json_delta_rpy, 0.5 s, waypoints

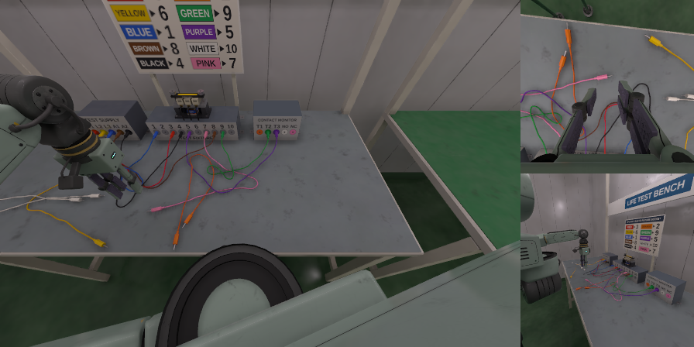R 576 232 139, 0 0 -100, 22 98 0, 36. Base. Head -18 52. Camera 227 -23 524, 59 -19 -79, -31 -95 0

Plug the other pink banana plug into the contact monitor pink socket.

{"arm": {"position": {"x": 0.3, "y": -7.3, "z": -19.6}, "rotation": {"roll": 0.0, "pitch": 0.0, "yaw": 27.0}}, "base": {"forward": 0.0, "left": -0.1, "turn_left": 0.0}}
